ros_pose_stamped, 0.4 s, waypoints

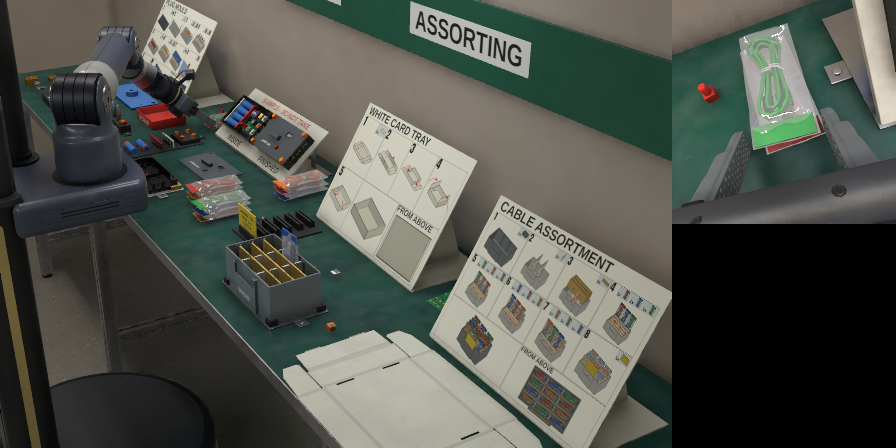R 566 553 29, 74 -4 -67, -4 -100 1, 66. Base. Camera -443 -1992 1000, 45 78 -44, 87 -50 0
pose: {position: {x: 0.5659, y: 0.5531, z: 0.0290}, orientation: {x: 0.914, y: -0.018, z: 0.405, w: 0.012}}
gripper: {position: 0.0655}
base: {forward: 0.0000, left: 0.0000, turn_left: 0.000}

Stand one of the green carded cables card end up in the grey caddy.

pose: {position: {x: 0.5659, y: 0.5533, z: 0.0295}, orientation: {x: 0.915, y: -0.018, z: 0.403, w: 0.009}}
gripper: {position: 0.0535}
base: {forward: 0.0002, left: 0.0000, turn_left: 0.001}
